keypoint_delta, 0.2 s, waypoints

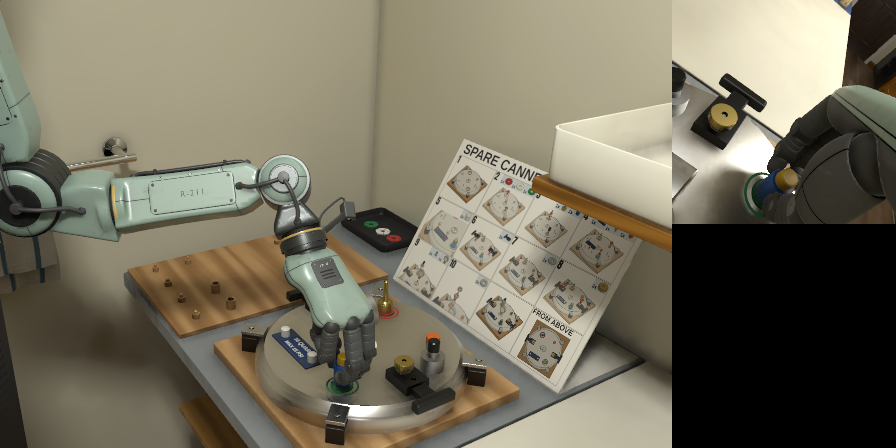R 23 604 870, 1 100 0, 53 0 -85, 16, tips 19 38 148, 31 75 150, 7 72 150, -14 51 67. Base. Camera 696, 1 41 91, 100 -3 0

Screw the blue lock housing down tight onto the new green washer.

R502500500511500490483500510t502516494i499490498m501493497r500500500 B500500500
